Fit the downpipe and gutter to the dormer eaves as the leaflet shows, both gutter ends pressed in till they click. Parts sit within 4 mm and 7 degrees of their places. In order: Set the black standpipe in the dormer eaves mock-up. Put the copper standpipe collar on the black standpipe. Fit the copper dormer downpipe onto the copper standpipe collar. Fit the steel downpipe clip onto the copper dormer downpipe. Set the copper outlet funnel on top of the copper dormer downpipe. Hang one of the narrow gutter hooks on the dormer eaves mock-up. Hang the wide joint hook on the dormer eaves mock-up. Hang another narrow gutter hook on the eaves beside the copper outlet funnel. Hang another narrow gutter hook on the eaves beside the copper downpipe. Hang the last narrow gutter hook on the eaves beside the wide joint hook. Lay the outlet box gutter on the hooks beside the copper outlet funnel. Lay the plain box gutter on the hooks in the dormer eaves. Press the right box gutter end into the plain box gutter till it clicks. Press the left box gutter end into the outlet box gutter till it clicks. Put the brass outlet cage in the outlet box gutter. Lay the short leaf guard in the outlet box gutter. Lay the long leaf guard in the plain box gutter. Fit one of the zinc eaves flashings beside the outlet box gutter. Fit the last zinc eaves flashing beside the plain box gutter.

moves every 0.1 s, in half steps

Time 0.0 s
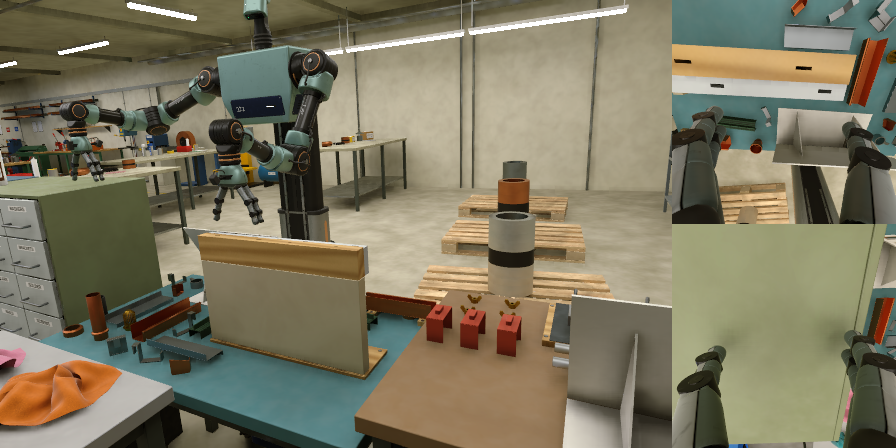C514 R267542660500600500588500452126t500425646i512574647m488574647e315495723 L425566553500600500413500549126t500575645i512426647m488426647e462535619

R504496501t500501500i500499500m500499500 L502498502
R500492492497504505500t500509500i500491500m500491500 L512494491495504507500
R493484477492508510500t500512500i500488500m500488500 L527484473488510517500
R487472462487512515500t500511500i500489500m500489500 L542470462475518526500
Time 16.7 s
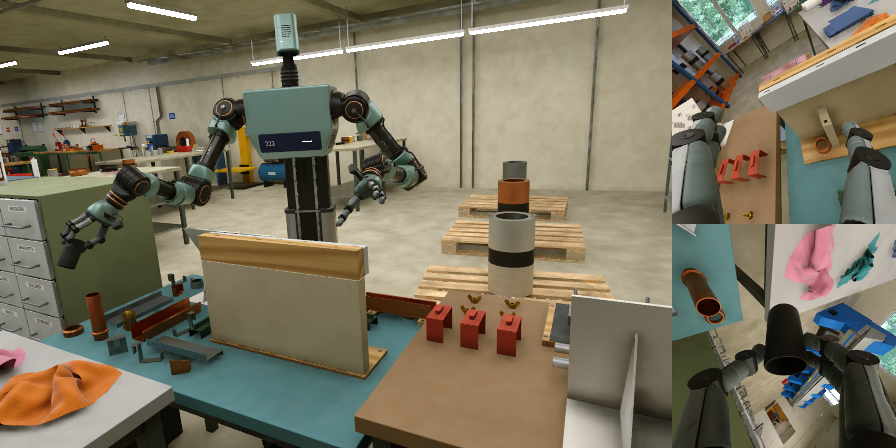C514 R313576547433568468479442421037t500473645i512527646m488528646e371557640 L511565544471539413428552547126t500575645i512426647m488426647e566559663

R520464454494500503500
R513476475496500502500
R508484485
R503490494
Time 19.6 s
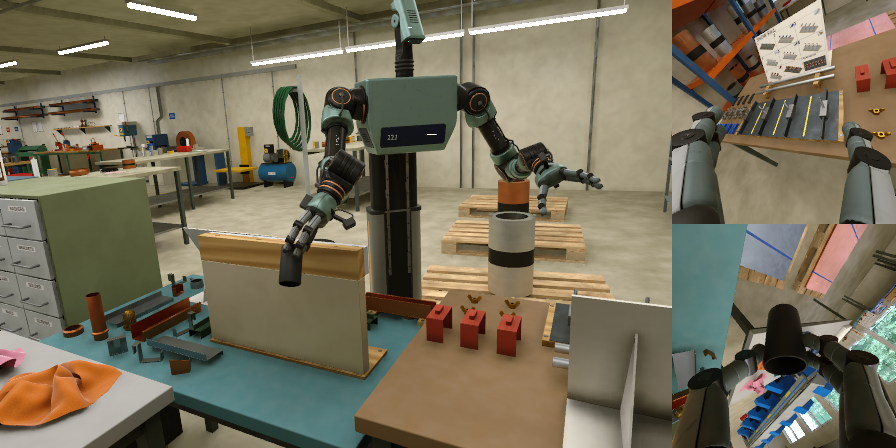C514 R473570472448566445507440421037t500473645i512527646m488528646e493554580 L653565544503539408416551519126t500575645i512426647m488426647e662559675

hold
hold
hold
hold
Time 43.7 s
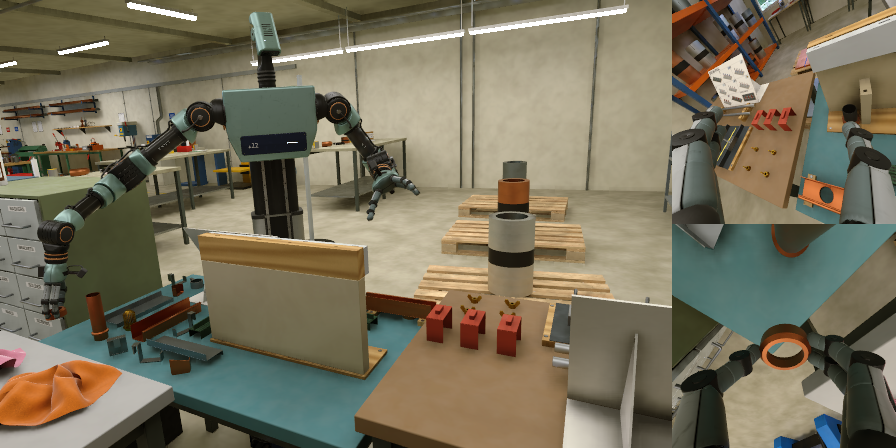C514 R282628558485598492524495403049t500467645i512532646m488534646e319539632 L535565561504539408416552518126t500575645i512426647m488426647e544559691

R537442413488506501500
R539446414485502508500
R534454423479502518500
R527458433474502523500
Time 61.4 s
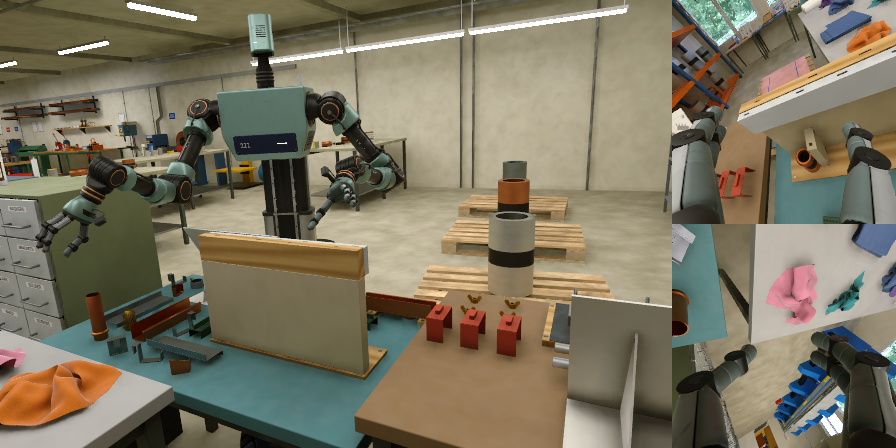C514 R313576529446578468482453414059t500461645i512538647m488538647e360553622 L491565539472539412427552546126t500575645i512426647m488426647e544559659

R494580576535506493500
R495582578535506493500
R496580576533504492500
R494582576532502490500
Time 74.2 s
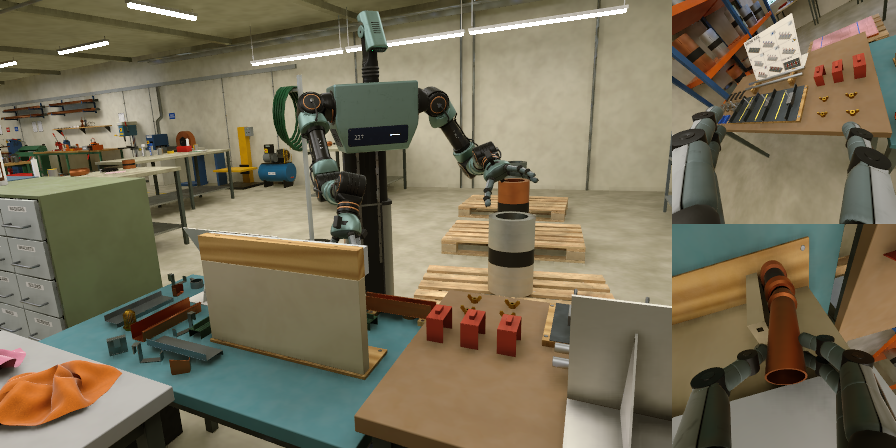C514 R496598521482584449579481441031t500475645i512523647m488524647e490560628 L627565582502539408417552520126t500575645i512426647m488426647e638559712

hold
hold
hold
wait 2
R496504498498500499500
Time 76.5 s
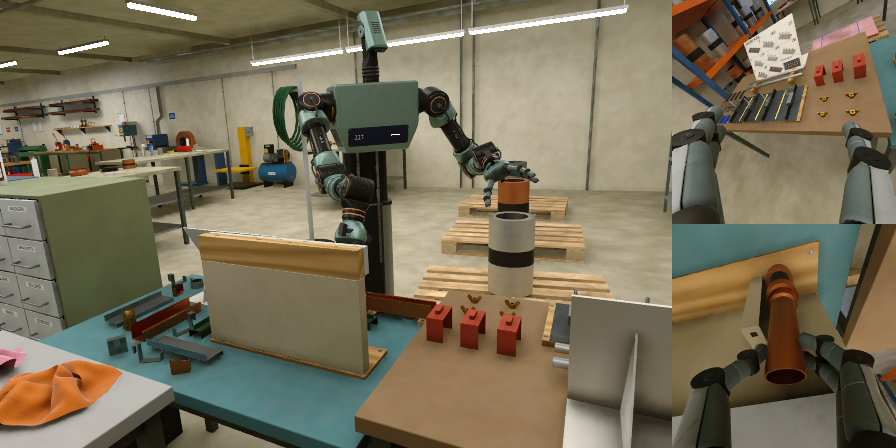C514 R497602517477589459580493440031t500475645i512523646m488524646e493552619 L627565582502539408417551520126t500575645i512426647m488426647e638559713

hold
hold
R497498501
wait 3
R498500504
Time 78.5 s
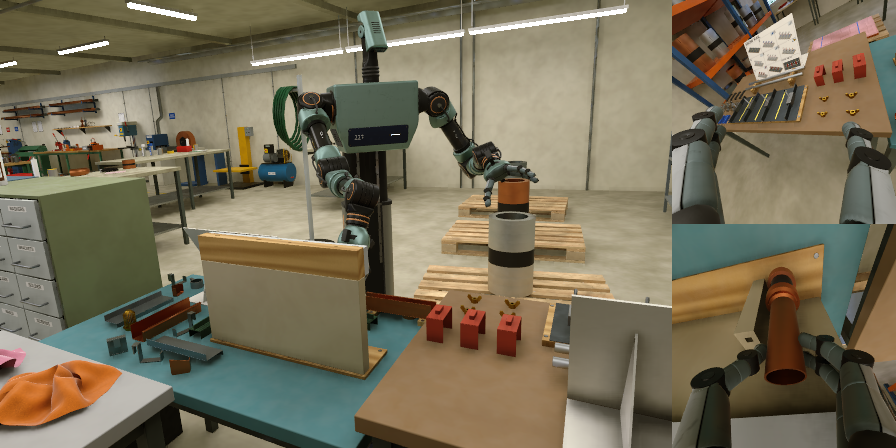C514 R498606515474590465580499440031t500475645i512523646m488524646e494546613 L627565582502539408417551520126t500575645i512426647m488426647e638559713

Rt500506499i500494499m500494499
Rt500499500i500501500m500501500
Rt500498500i500502500m500502500
Rt500497500i500503500m500503500
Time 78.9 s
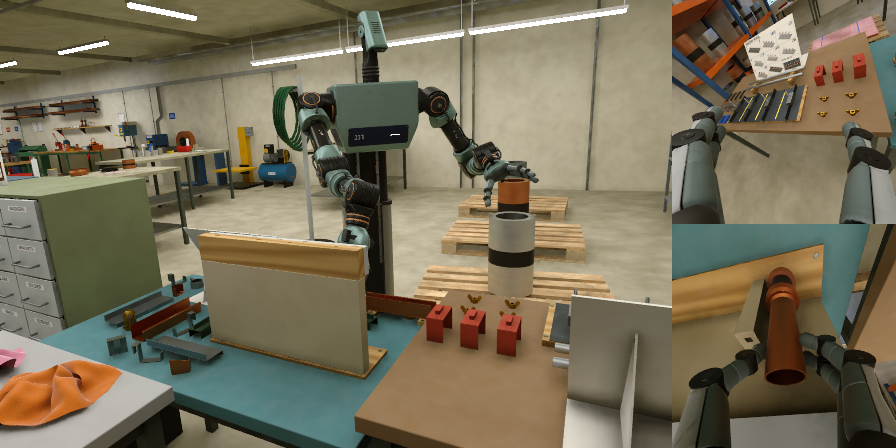C514 R498606515474590465580499440036t500472646i512525647m488526647e494546613 L627565582502539408417551520126t500575645i512426647m488426647e638559713

Rt500496500i500504500m500504500
Rt500491500i500511500m500509500
Rt500493500i500509500
Ri500506500
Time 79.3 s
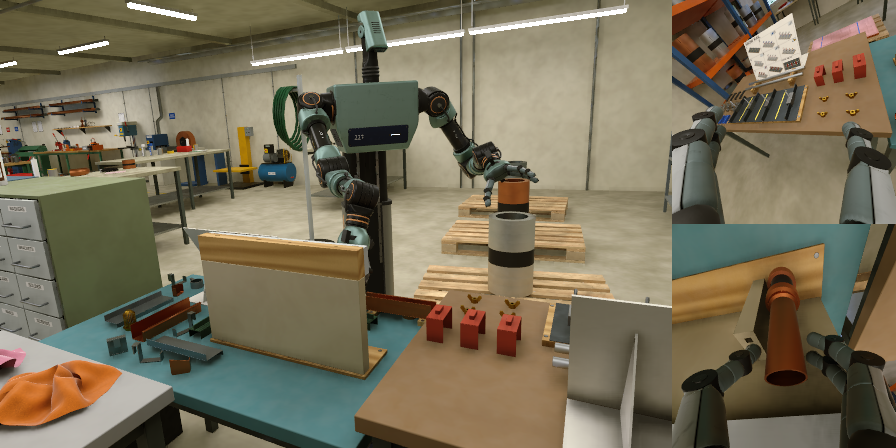C514 R498606515474590465580499440049t500466646i512533647m488533647e494546613 L627565582502539408417551520126t500575645i512426647m488426647e638559713

hold
R500494504m500501500
R507482513
R513466522
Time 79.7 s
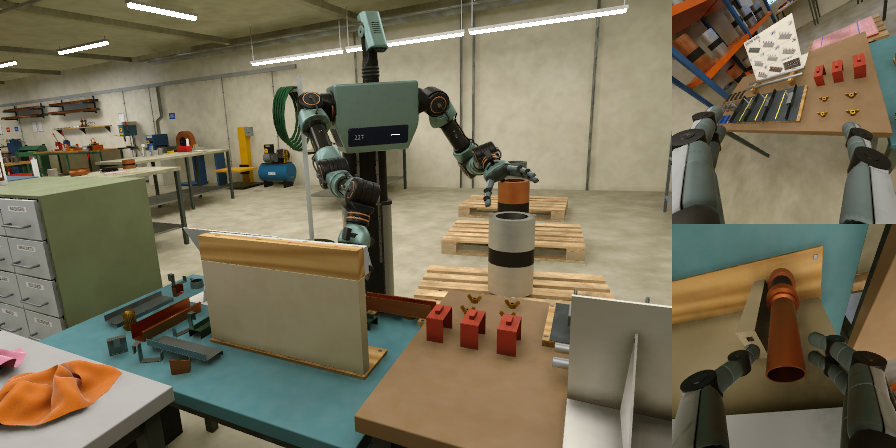C514 R499604517474590465580499440053t500464646i512534647m488535647e494547614 L627565582502539408417551520126t500575645i512426647m488426647e638559713

R517454529
R518452531
R514462525
R507476517
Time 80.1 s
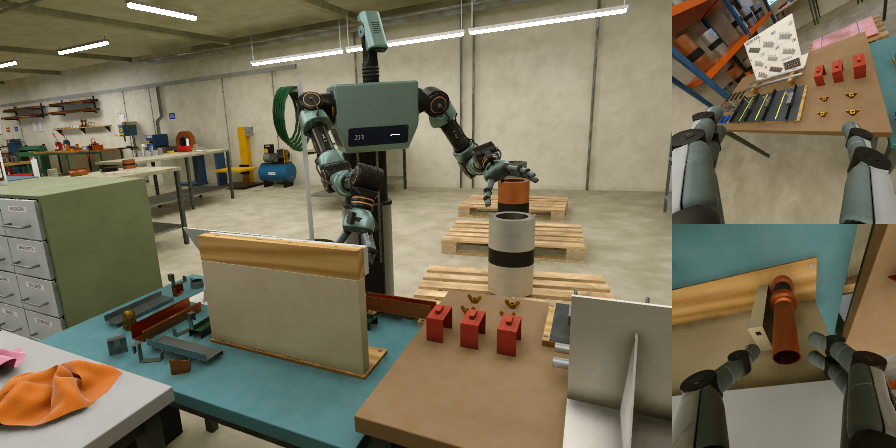C514 R502595522474590464580499440053t500464646i512534647m488535647e497551619 L627565582502539408417551520126t500575645i512426647m488426647e638559713

R503488508
hold
hold
hold
hold
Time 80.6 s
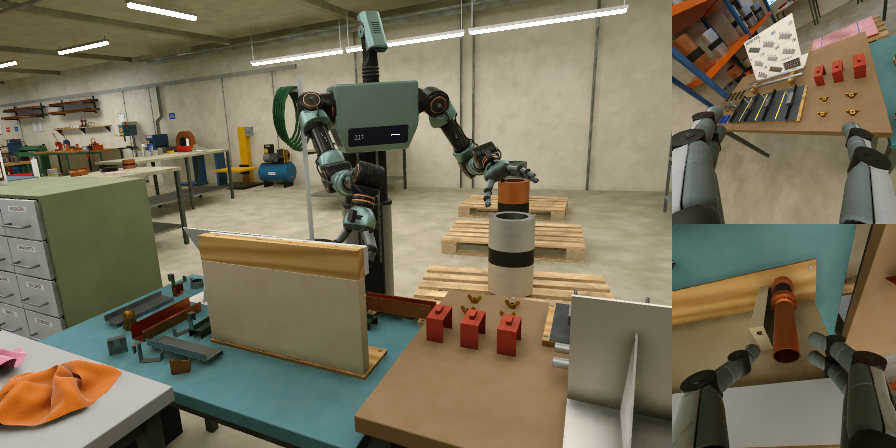C514 R503595522474590465580499440053t500464646i512534647m488535647e498551620 L627565582502539408417551520126t500575645i512426647m488426647e638559712

R495470502498504495500t500492500i500508500m500508500
R493438501494506490500
R491410495486500484500
R492398489479494483500m500503500
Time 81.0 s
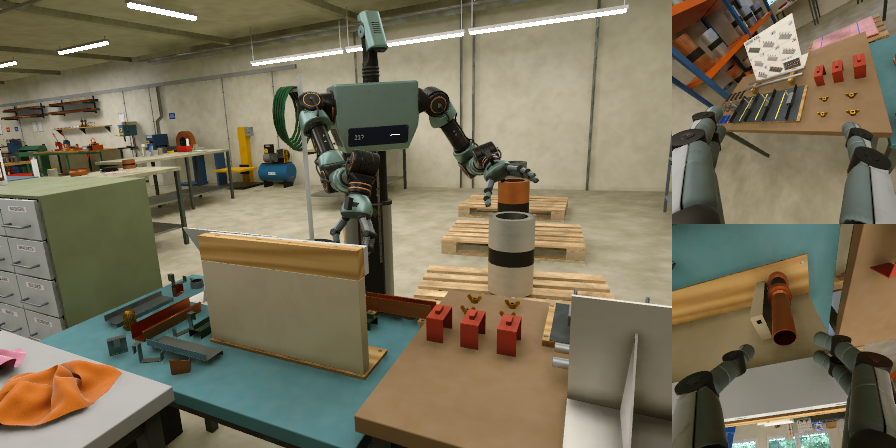C514 R502584522479590461578491438066t500457646i512541647m488542647e496552620 L627565582502539408417551520126t500575645i512426647m488426647e638559713

R480390478479494485500
R465390467479498489500
R466402461481500493500
R474414462484500496500
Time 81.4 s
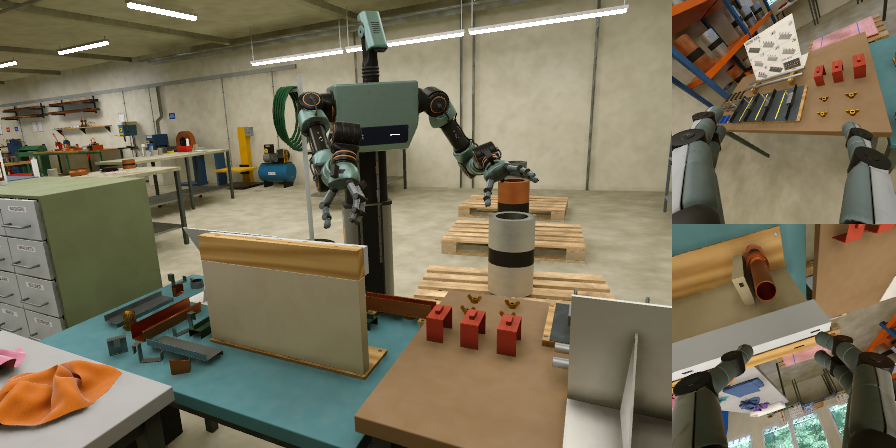C514 R497562515488584447578475443068t500457645i512542647m488542647e491549615 L627565582502539408417552520126t500575645i512426647m488426647e638559713

R483432471487500498500
R492452485491500500500
R496476496
hold
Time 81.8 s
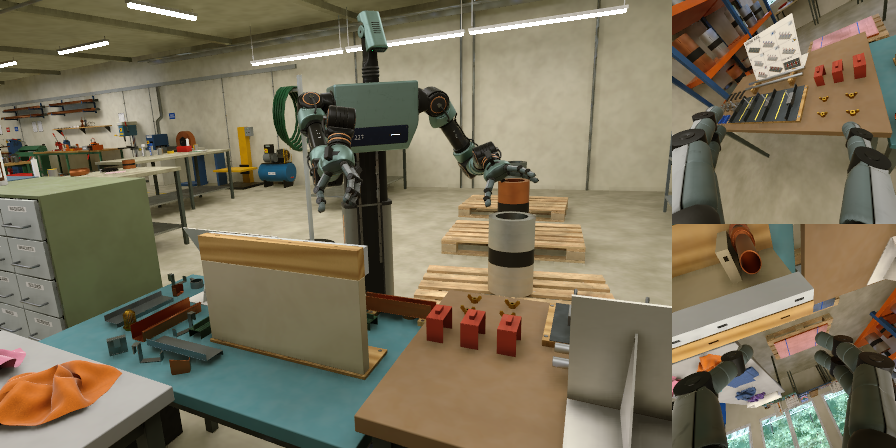C514 R495552511489581442578471445068t500457645i512542647m488542647e489546612 L627565582502539408417551520126t500575645i512426647m488426647e638559713

hold
hold
hold
R499498502
B500496494
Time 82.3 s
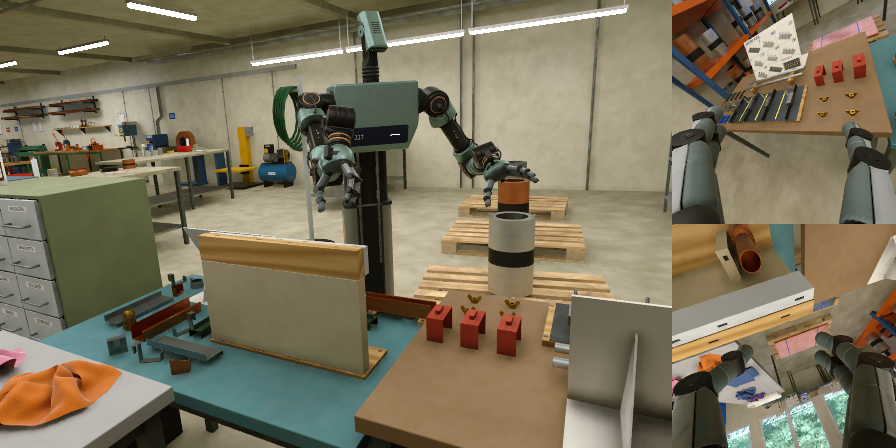C514 R495552510488581442578472445068t500457645i512542647m488542647e489546612 L627565582502539408417551520126t500575645i512426647m488426647e638559713

B499490483
B497482469
B496474457
B495467447
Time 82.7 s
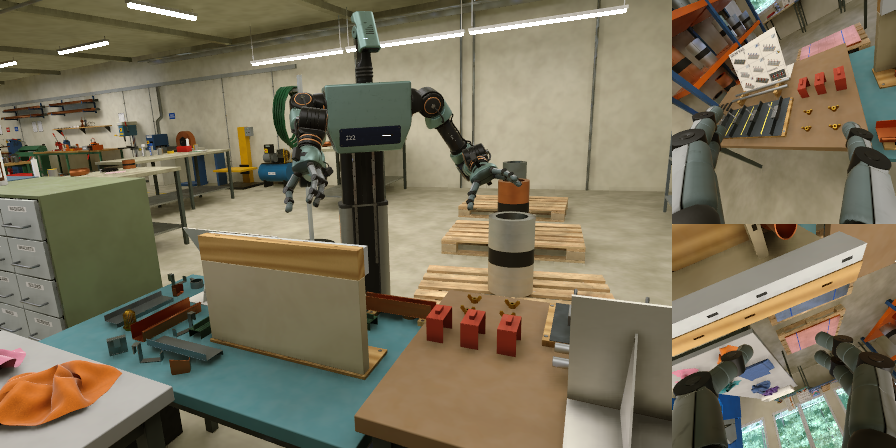C514 R469552515482581443573472437068t500457645i512542647m488542647e475545615 L607565573493539408419551528126t500575645i512426647m488426647e631559704

B494463438
B493458429
B493456425
B492453421
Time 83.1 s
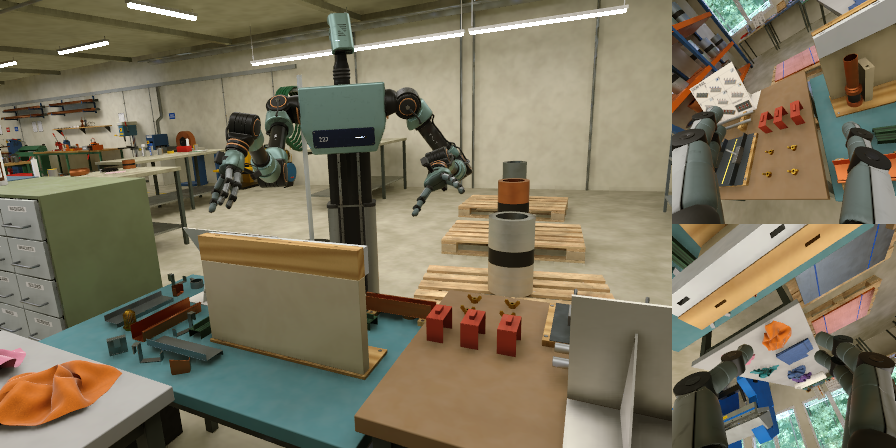C514 R414552532471581448558472424068t500457645i512542647m488542647e443546628 L561565560475539412426551544126t500575645i512426647m488426647e613559684

B491454421
B491454421
B492455424
B493457428
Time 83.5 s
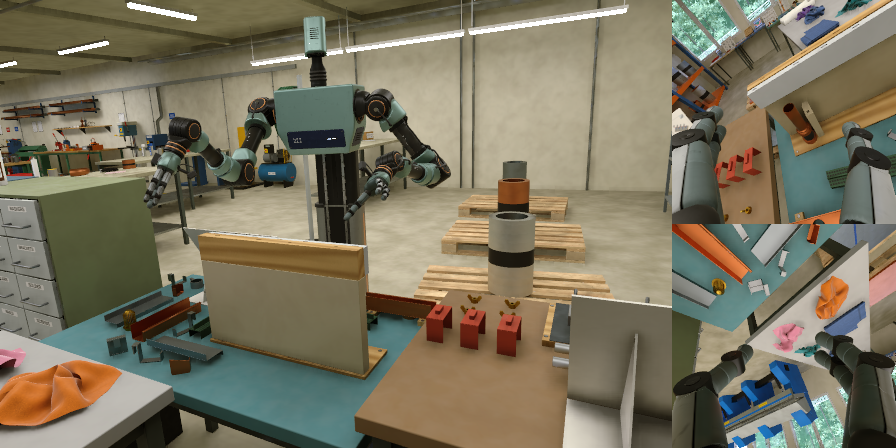C514 R359552564461581456539471413068t500457645i512542647m488542647e409546651 L509565559455539419438552559126t500575645i512426647m488426647e588559667

B494463437
B495469447
B496475458
B497482468
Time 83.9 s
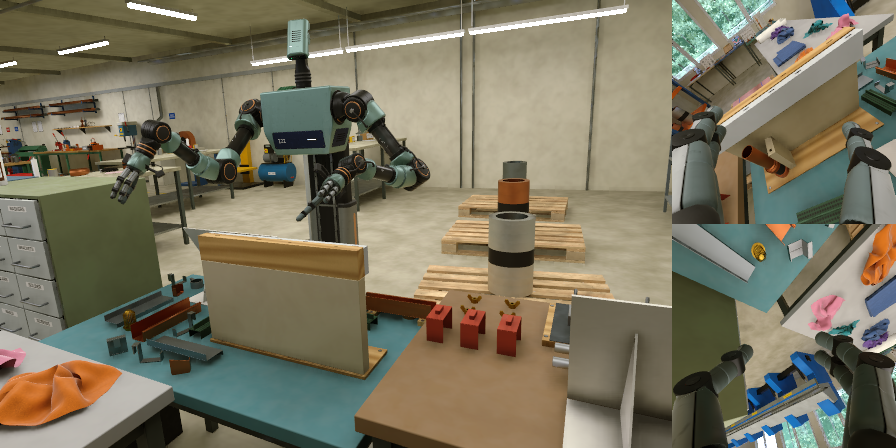C514 R328552591455581462526471408068t500457645i512542647m488542647e389546672 L475565564444539427447552567126t500575645i512426647m488426647e568559659

B499490482
hold
hold
hold
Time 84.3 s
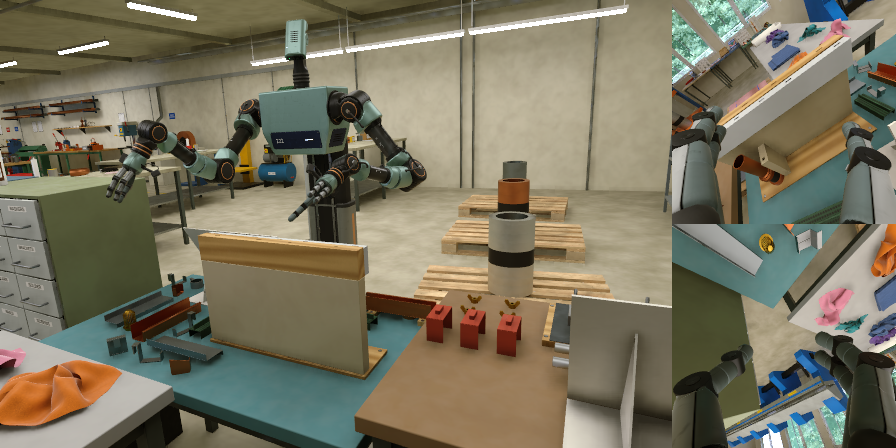C514 R325552594454581463524471407068t500457645i512542647m488542647e385545676 L472565564443539428449551569126t500575645i512426647m488426647e564559657

hold
hold
hold
hold
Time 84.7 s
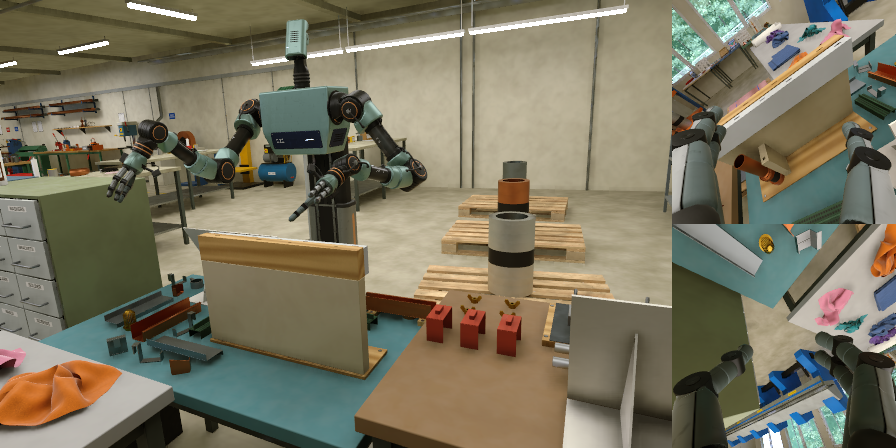C514 R325552595454581463524471407068t500457645i512542647m488542647e385545676 L472565565443539428449552569126t500575645i512426647m488426647e564559657

hold
hold
hold
R502512516500502498500
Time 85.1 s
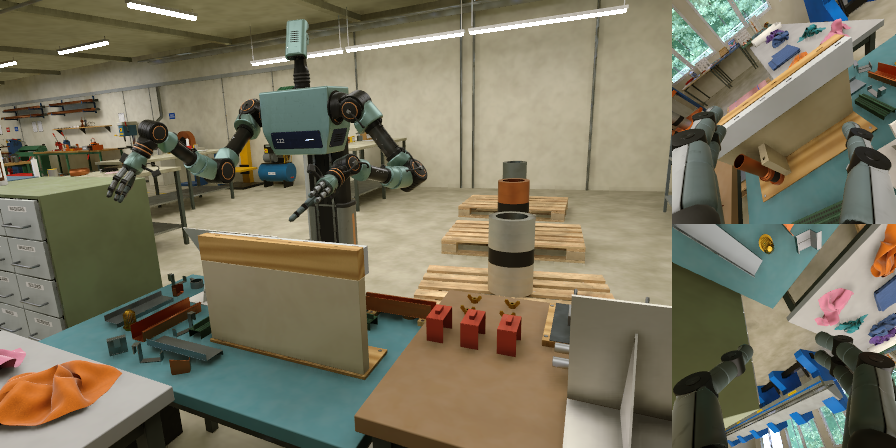C514 R325552594454581463524471407068t500457645i512542647m488542647e385545676 L472565564443539428449551569126t500575645i512426647m488426647e564559657

R503528530499502494500
R507548548500504490500
R511562563499506486500
R518576578498506484500
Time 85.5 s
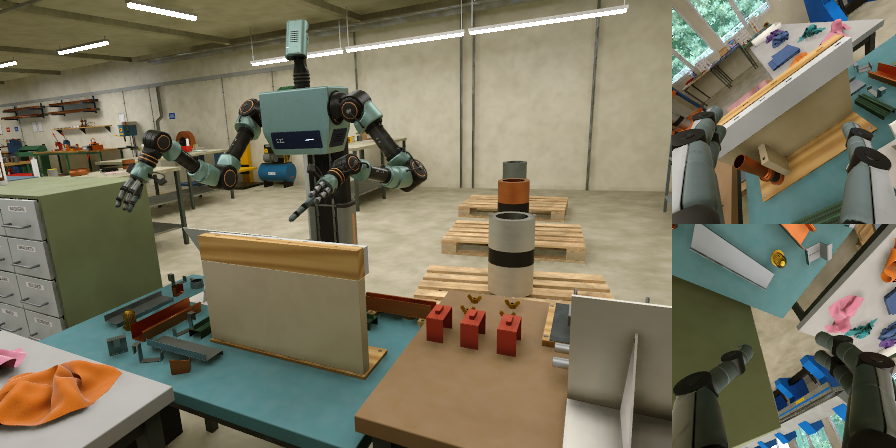C514 R327563605459584464519469407068t500457645i512542647m488542647e385553684 L472565564443539428449551569126t500575645i512426647m488426647e564559657

R524578585500504484500
R531578589504504483500
R536578590506502482500
R537578586506498482500
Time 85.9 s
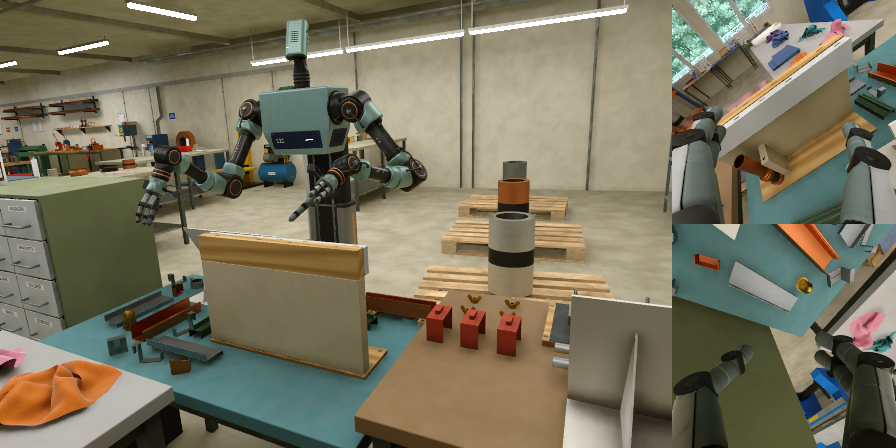C514 R334580623469589467513469406068t500457645i512542647m488542647e386564702 L472565564443539428449551569126t500575645i512426647m488426647e564559657

R538584584510496479500
R532588577513496476500
R526594568514496474500
R514600560512496471500
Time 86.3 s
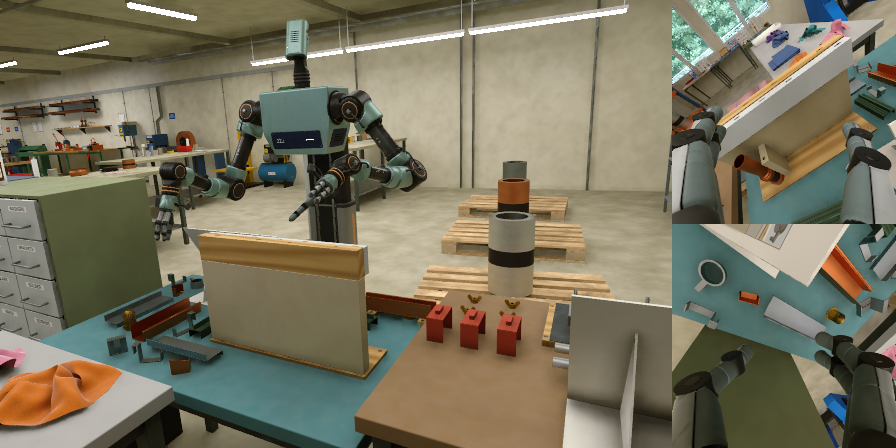C514 R340599638485595474512476404068t500457645i512542647m488542647e385568718 L472565565443539428449551569126t500575645i512426647m488426647e564559657

R512602559509498467500
R521592565510502465500
R537582571515502466500
R540584567522498470500
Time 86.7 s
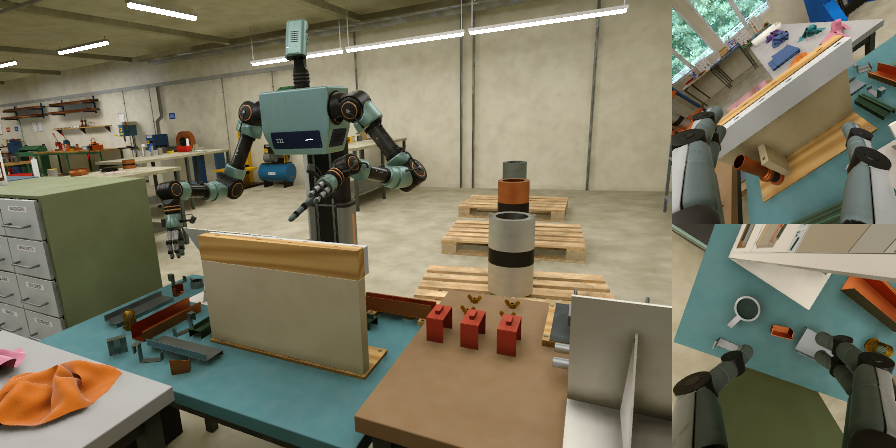C514 R345617650506598481506481402068t500457645i512542647m488542647e381568729 L472565564443539428449552569126t500575645i512426647m488426647e564559657

R538592555525494474500
R534586539525492476500
R528568530522492480500
R521544520515494486500
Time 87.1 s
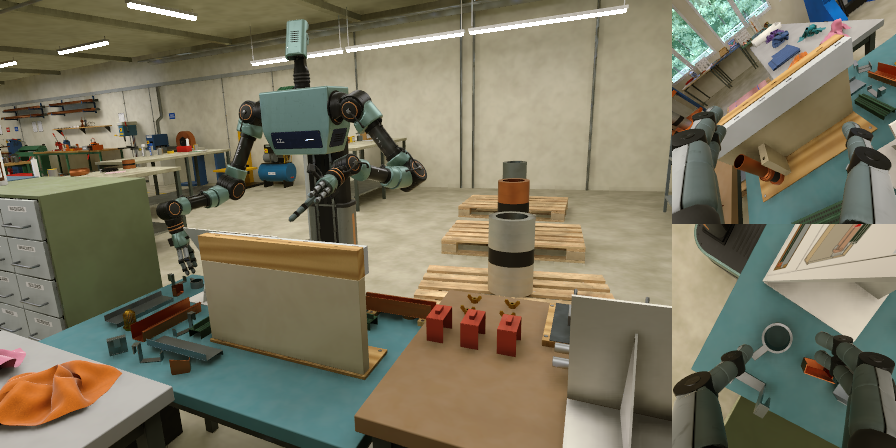C514 R352634659524597499509497400068t500457645i512542647m488542647e384568725 L472565564443539428449551569126t500575645i512426647m488426647e564559657

R516526515508496492500
R508510506
hold
hold
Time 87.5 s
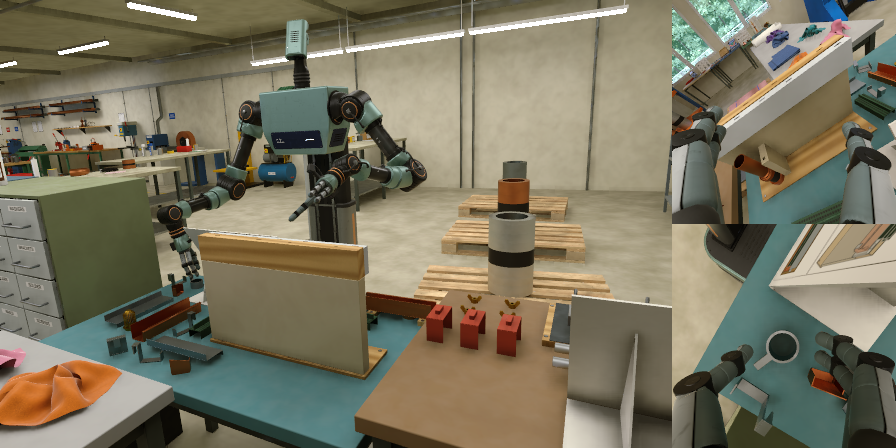C514 R354638661527596503511500401068t500457645i512542647m488542647e384568723 L472565564443539428449552569126t500575645i512426647m488426647e564559657

R500498502
hold
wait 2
R495516505t500501500i500499500m500499500
R494534508t500508499i500494499m500494499
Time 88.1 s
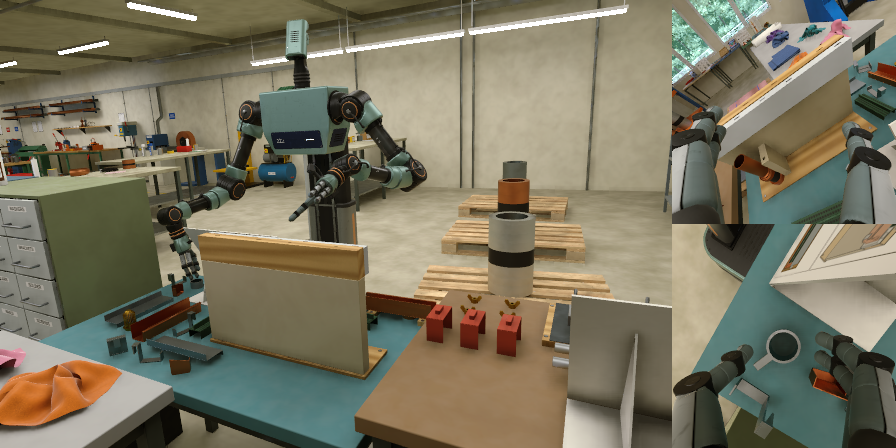C514 R354640662527596503511500401068t500457645i512542647m488542647e384568723 L472565564443539428449551569126t500575645i512426647m488426647e564559657

R496542507t500503500i500497500m500497500
R497540505t500507500i500494500m500494500
R499534502t500500501i500499500m500499500
R500526502
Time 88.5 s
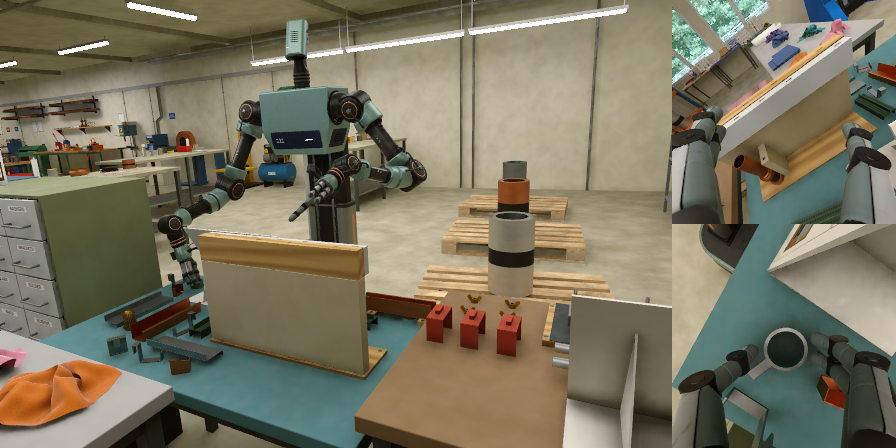C514 R353649662527596503511500401057t500462646i512537647m488537647e384568720 L472565564443539428449552569126t500575645i512426647m488426647e564559657

R502514501t500498500i500501500
hold
hold
R500498502500500498500t500504500i500496500m500496500
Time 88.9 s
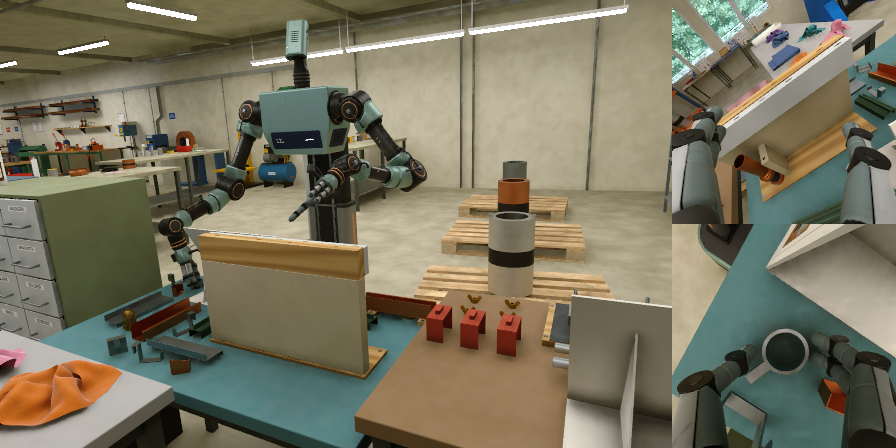C514 R353650662527596503511500401059t500461646i512538647m488538646e384568719 L472565564443539428449552569126t500575645i512426647m488426647e564559657

Rt500505500i500495500m500495500
Rt500505500
Rt500505500i500495500m500495500
Rt500505500i500495500m500495500
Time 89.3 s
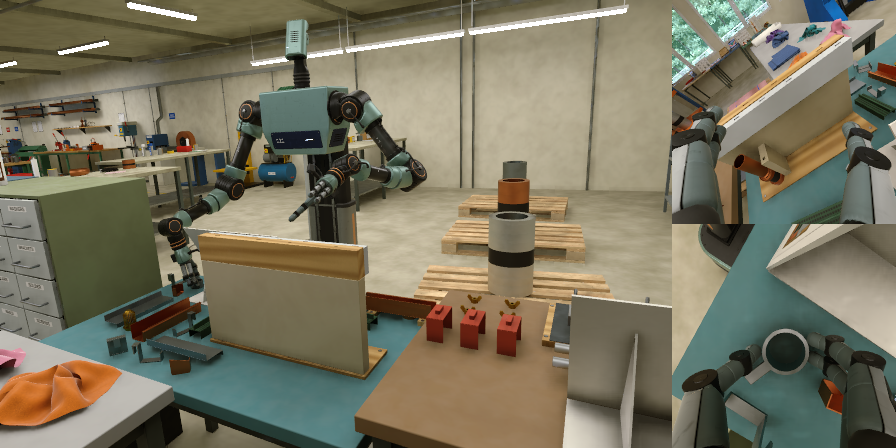C514 R353650662528596503511500401048t500467646i512532647m488532646e384568719 L472565564443539428449552569126t500575645i512426647m488426647e564559657

Rt500505500i500495500m500495500
Rt500505500i500495500m500495500
Rt500501500i500499500m500499500
Rt500510497i500493498m500493498
Rt500520493i500485496m500485496
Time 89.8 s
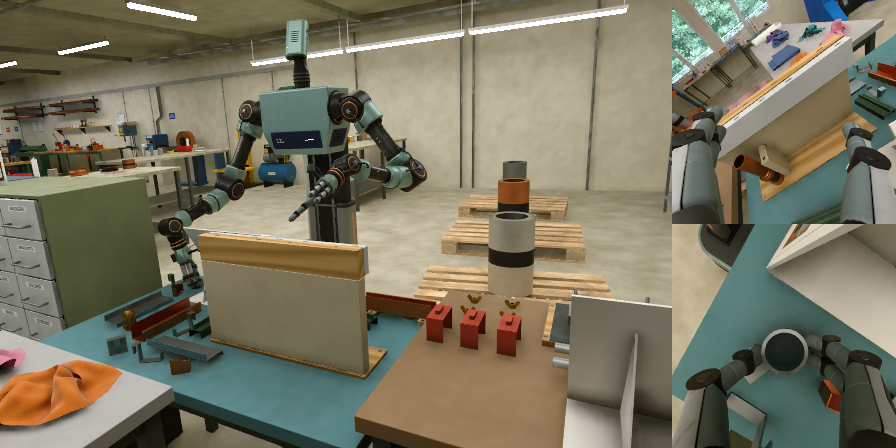C514 R353650662528596503511500401042t500470645i512529646m488530646e384568719 L472565564443539428449552569126t500575645i512426647m488426647e564559657

Rt500527490i500480494m500480494
hold
Ri500479494m500479494
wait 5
R500494502
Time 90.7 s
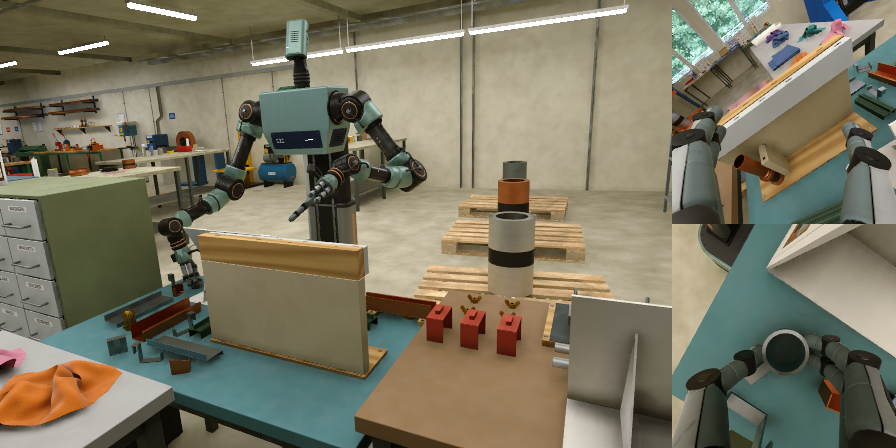C514 R353650662528596503511500401040t500471645i512529646m488529646e384568719 L472565564443539428449552569126t500575645i512426647m488426647e564559657

R500476502
R500458502
R500456502
R500464502
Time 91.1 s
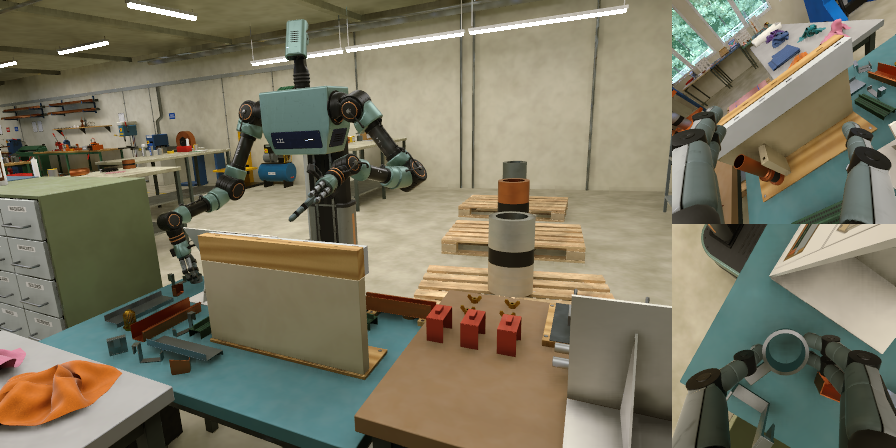C514 R353643662528596503511500401040t500471645i512529646m488529646e384568722 L472565564443539428449552569126t500575645i512426647m488426647e564559657

R500480500
hold
hold
R500498502
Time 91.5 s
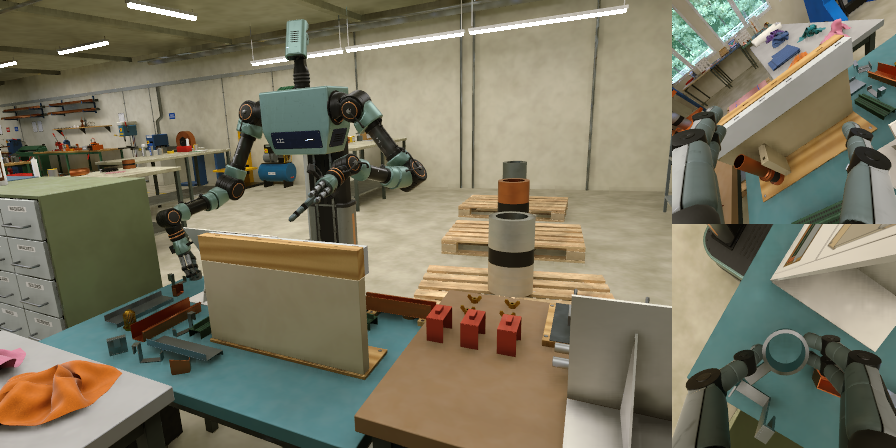C514 R353641662528596503511500401040t500471645i512529646m488529646e383568723 L472565564443539428449552569126t500575645i512426647m488426647e564559657

R500494502500500502500
R493484497499492506500
R488470491499480513500
R477446483499468523500
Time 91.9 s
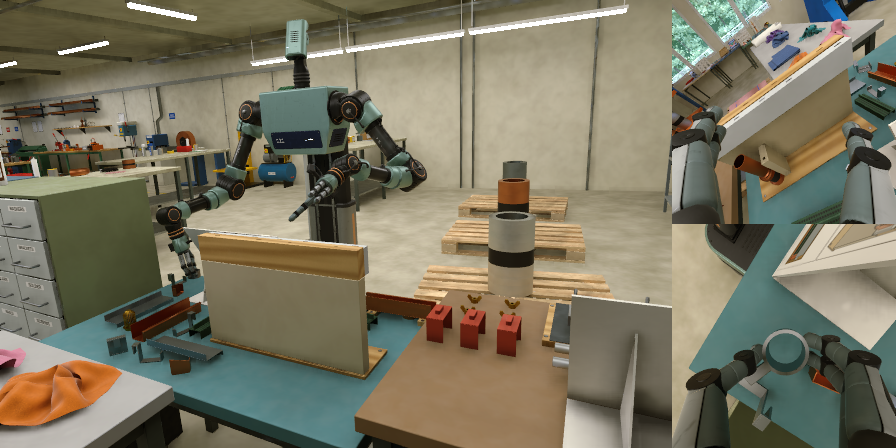C514 R351638661523597504517500401040t500471645i512529646m488529646e384568722 L472565565443539428449552569126t500575645i512426647m488426647e564559657

R470426478501462531500
R463410476500460535500
R459400475500460535500
R454396470495462532500
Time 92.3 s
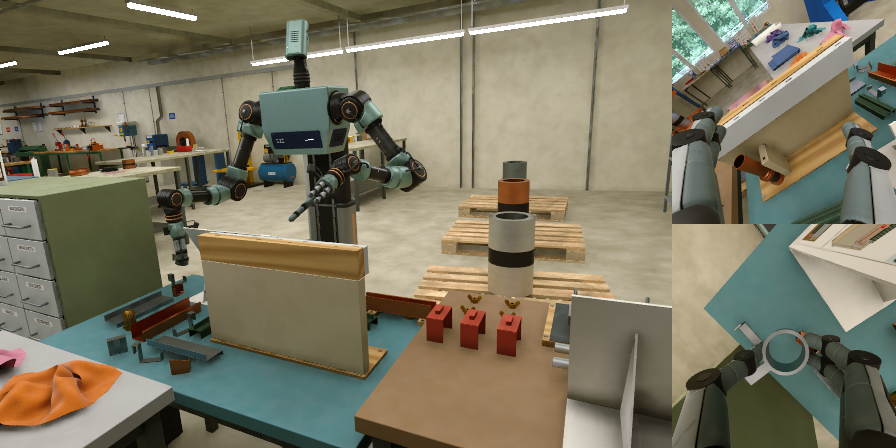C514 R343621656498600507543507410040t500471645i512529646m488529646e386569720 L472565564443539428449552569126t500575645i512426647m488426647e564559657

R454400463488464526500
R457408448477464518500
R460414435469462509500
R477416427470460505500
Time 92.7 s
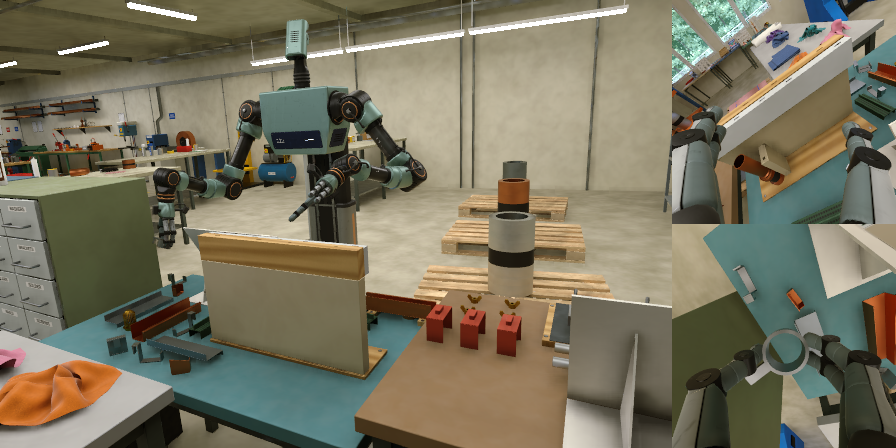C514 R335604647485599494562505421040t500471645i512529646m488529646e381566718 L472565564443539428449551569126t500575645i512426647m488426647e564559657

R492412424473456506500
R507410424479460509500
R509404424484464512500
R503404425484472512500
